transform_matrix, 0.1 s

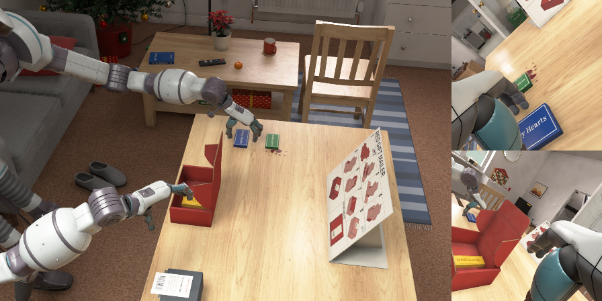R 727 -248 992, 30 30 -91, 63 65 42, 119, tips 21 -14 152, 30 128 154, 6 130 154. L 891 394 794, 3 13 -99, -100 1 -3, 85, tips 21 -5 153, 30 -110 155, 5 -110 155. Base. Camera 1028 -1320 2161, -9 76 -64, 99 13 2
right matrix: -0.714 0.632 0.299 0.727 0.700 0.649 0.298 -0.248 -0.006 0.423 -0.906 0.992; gripper: 0.119; thumb: 0.021 -0.014 0.152; index: 0.030 0.128 0.154; middle: 0.006 0.130 0.154
left matrix: -0.002 -1.000 0.026 0.891 -0.992 0.005 0.129 0.394 -0.129 -0.025 -0.991 0.794; gripper: 0.085; thumb: 0.021 -0.005 0.153; index: 0.030 -0.110 0.155; middle: 0.005 -0.110 0.155
base: 0.000 0.000 0.000

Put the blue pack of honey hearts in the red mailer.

right matrix: -0.714 0.632 0.300 0.727 0.700 0.649 0.299 -0.248 -0.006 0.423 -0.906 0.992; thumb: 0.021 -0.013 0.152; index: 0.030 0.129 0.154
left matrix: -0.001 -1.000 0.029 0.890 -0.992 0.005 0.130 0.395 -0.130 -0.029 -0.991 0.786
